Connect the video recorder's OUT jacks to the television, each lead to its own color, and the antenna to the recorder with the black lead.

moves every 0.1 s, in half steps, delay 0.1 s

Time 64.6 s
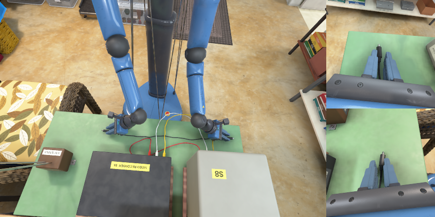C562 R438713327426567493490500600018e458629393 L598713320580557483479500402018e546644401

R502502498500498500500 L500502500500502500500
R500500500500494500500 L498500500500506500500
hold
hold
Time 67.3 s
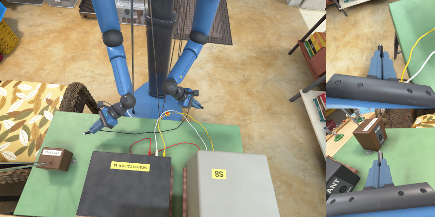C562 R421695319426537444446516582005e445643423 L554699362572569494461532414006e555643431

R463486487488470514500 L395498532516524518500
R463488489488468514500 L392498523513526520500
R463490491490470513500 L389498515509528521500
R465492493495470509500 L387498510507528521500
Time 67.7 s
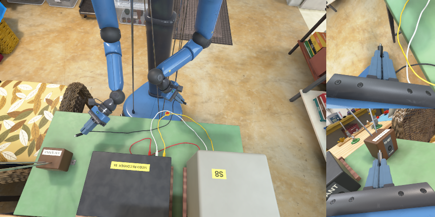C562 R412693316438524425427516566005e441645432 L531698367560579487440533427006e557644426

R467494493497470508500 L386496504505530519500
R467496491501470506500 L387496496501530518500
R469502492505472505500 L387498488499532520500
R469504494508472503500 L388498478495532520500
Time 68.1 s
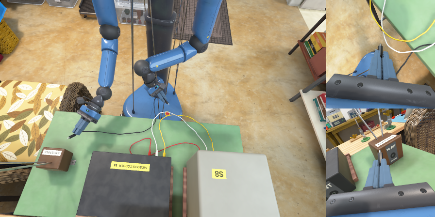C562 R405692315455522413413512548005e440645437 L506697367544587476421524444006e550645419

R470508496510474501500 L389498468492532517500
R472512496512476500500 L393500459488530514500
R472514496514476498500 L398502447482530514500
R472516496514476498500 L404502436478530511500
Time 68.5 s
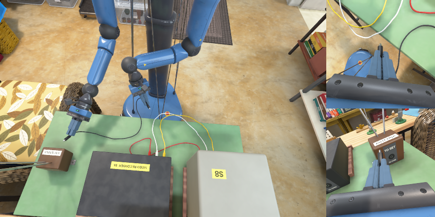C562 R398695314473531409405508531005e439645437 L482698358527588460408511462006e540645414

R475516494516476498500 L411504427477528509500
R477518495518478501500 L418506420475526507500
R478520495522480501500 L427510413471524502500
R478520495524482501500 L434512410469524502500
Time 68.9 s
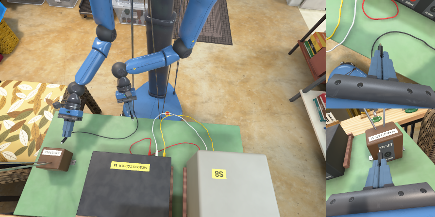C562 R393699313489543411401505515005e435644431 L464699341514579440402502480006e528643409

R481520493524486501500 L438514406469526502500
R483520494524488501500 L443516405472526500500
R485518494522490503500 L447516404476524499500
R487514494520492503500 L451516406478524499500
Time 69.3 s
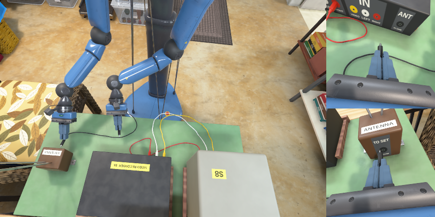C562 R389703311496558419400502506005e430643424 L451703320501565424400500498006e517639401

R491512495518494503500 L459514419484522500500
R495510495514496502500 L470512439490518501500
R498506498508498501500 L486506468
L497500490498504502500
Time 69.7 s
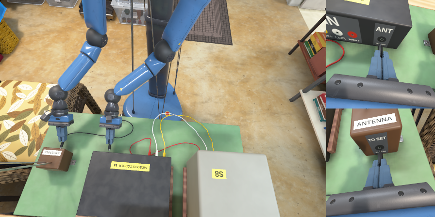C562 R387706310498567426400500503005e428642419 L444705307491558419401500511006e509634393

hold
hold
hold
hold
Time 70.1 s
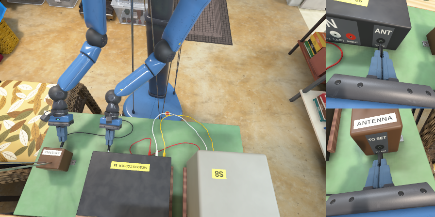C562 R387705311498567426400500503005e428642419 L444705306490557419401500512006e509634393

L500502498
hold
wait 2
R500498500 L500498498
R499498496 L499498492500498500500
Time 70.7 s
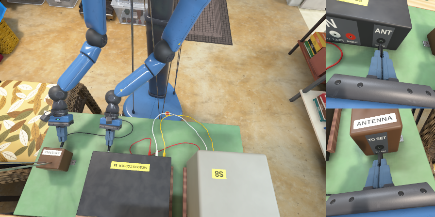C562 R387705310498567426400500503005e428642419 L444705306490557419401500512006e509634392

R499500490500498500500 L497500490
R500500488 L499500490
R499500490 L500500488
R499498490 L499498490
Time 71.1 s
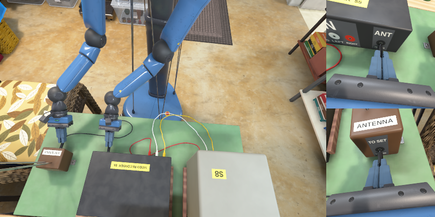C562 R387705308499567426400500502005e426641417 L444705304491557419401500511006e507632390

R500498488498500500500 L499498490498500500500
R500498488 L500498486
R498498486 L498498484
R498498484 L498498484498500500500
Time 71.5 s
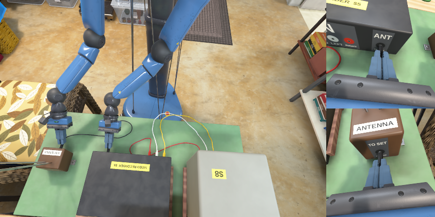C562 R387705307499567425400500502005e425640415 L444705302491557418401500511006e505631388

R499498482496502501500 L498498484
R499498480 L499498478496500501500
R497498475 L498498473
R498498471 L498498469
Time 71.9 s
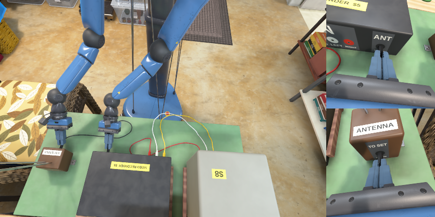C562 R387705306498567425400500502005e425640414 L444705302491557418401501511006e504629387

R497498467494500501500 L497498465
R497500461 L495498461496500501500
R496500457 L496498457
R497500453 L495498451
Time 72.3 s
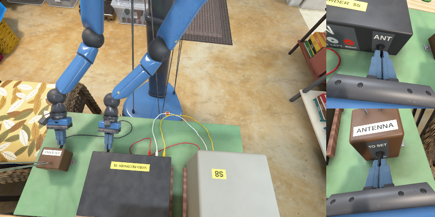C562 R387705306498566425400500502005e424639413 L443705302491557418401501511006e502628386

R498512486502500500500 L498512486502500500500 B500500500
hold
hold
R501506482
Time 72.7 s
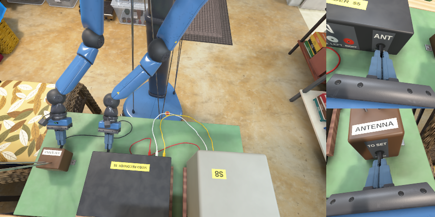C562 R387706306498568427400500502005e425639414 L444706302492558419401501511006e503629387

hold
hold
R500500488 L499502490
R501494496 L499496496
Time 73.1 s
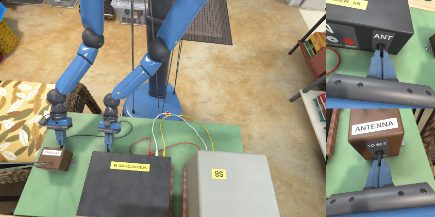C562 R387706306498568426400500502005e425640414 L444706302492558419401501511006e504630387

R500494498 L498494498
hold
hold
hold
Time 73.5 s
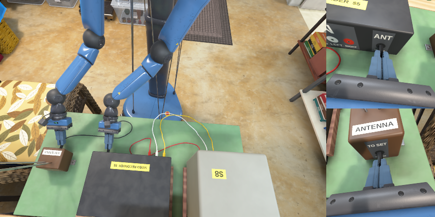C562 R387706306498568426400500502005e426640415 L444706302492558419401501511006e505631388

hold
R500498498500500500519 L498498498500500500518
hold
hold
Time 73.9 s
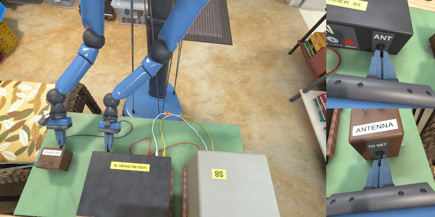C562 R387705306498568427400500502005e425640415 L443705302492558419401501510006e505630388

hold
hold
L502502500
hold
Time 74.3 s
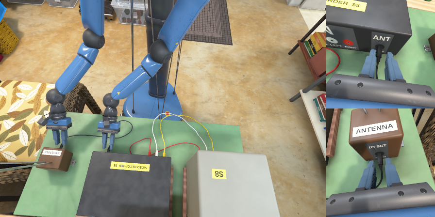C562 R387705306498567426400500502024e425640415 L443705302492558419401501511024e505630388

R501494504 L501492506
R501482510 L500480512
R501468522 L501470522
R503462535500500500512 L501464533498500500512
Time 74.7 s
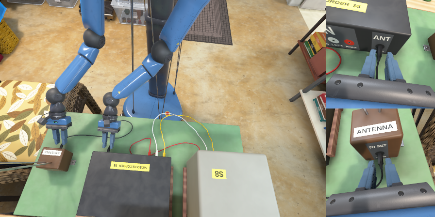C562 R387703308498567426400500502024e427641419 L443703303492558419401501511024e509634392

R504458541 L502458541
R504456545 L502456545
R501456547 L501456547
R501458547 L503458547
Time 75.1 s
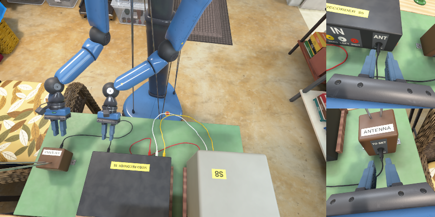C562 R387693317498567426400500502034e432644428 L444693313492557419401501511036e516639400

R502464541 L504464541
R501472533 L503470535
R501482522 L501480522500500500500
R501492508 L501492508
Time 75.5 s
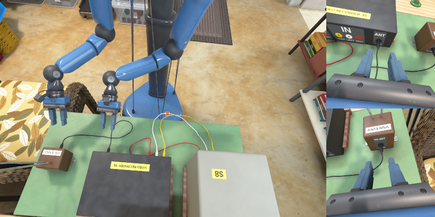C562 R388685326498567426400500502036e435645434 L445686322492558419401501511036e521641404

hold
hold
hold
hold
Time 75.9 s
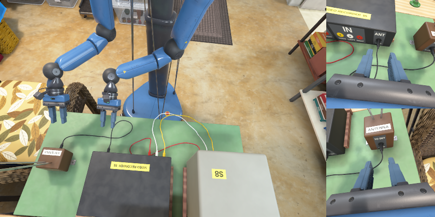C562 R388685326498568426400500502036e436645434 L445685322492558419401501511036e521641404

hold
hold
hold
hold
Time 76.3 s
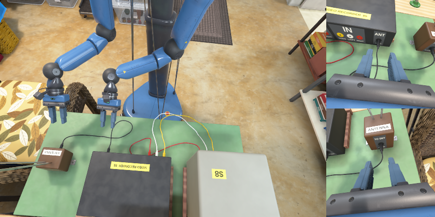C562 R388685326498567426400500502036e436645434 L445685322492558419401501511036e521641404

hold
hold
hold
hold
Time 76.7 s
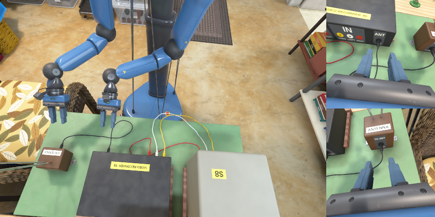C562 R388685326498567426400500502036e436645434 L445685322492558419401501511036e521641404

hold
hold
hold
hold
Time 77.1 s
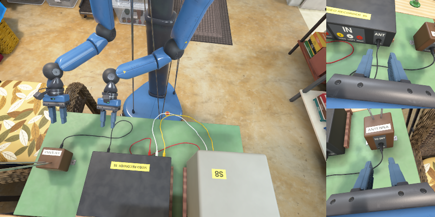C562 R388685326498567426400500502036e436645434 L445685322492558419401501511036e521641404

done
